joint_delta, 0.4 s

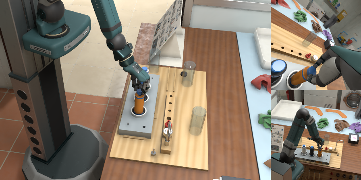R joints 9 26 132 -15 0, 519 -59 183, 0 0 -100, 99 -16 0, 13, tips 16 26 124, 15 63 126, 6 45 62. Torso joints 776. Base. Camera 923 -1009 1096, -31 68 -66, 90 43 3

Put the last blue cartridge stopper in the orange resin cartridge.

R500518498484500487t501513497i503486495m500500500 B500500500
